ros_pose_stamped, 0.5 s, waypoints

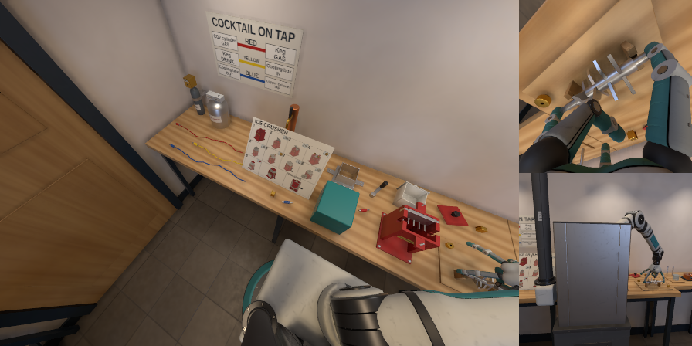R 476 -527 58, 14 1 -99, 99 4 14, 158, tips 0 29 100, 86 -25 146, 69 95 129, -68 94 130, -84 -25 147. Base. Camera 4 218 840, 48 28 -83, 50 -87 0
pose: {position: {x: 0.4760, y: -0.5271, z: 0.0580}, orientation: {x: 0.690, y: 0.721, z: 0.051, w: 0.047}}
gripper: {position: 0.1581}
thumb: {thumb_x: 0.0000, thumb_y: 0.0286, thumb_z: 0.1002}
index: {index_x: 0.0862, index_y: -0.0254, index_z: 0.1456}
middle: {middle_x: 0.0690, middle_y: 0.0949, middle_z: 0.1292}
ring: {ring_x: -0.0680, ring_y: 0.0938, ring_z: 0.1302}
little: {little_x: -0.0844, little_y: -0.0248, little_z: 0.1467}
base: {forward: 0.0000, left: 0.0000, turn_left: 0.000}

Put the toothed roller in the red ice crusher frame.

pose: {position: {x: 0.4788, y: -0.5114, z: 0.1119}, orientation: {x: 0.690, y: 0.721, z: 0.051, w: 0.047}}
gripper: {position: 0.1580}
thumb: {thumb_x: 0.0000, thumb_y: 0.0285, thumb_z: 0.1008}
index: {index_x: 0.0669, index_y: -0.0216, index_z: 0.1508}
middle: {middle_x: 0.0694, middle_y: 0.0953, middle_z: 0.1291}
ring: {ring_x: -0.0690, ring_y: 0.0955, ring_z: 0.1289}
little: {little_x: -0.0635, little_y: -0.0223, little_z: 0.1518}
base: {forward: -0.0001, left: 0.0000, turn_left: 0.000}
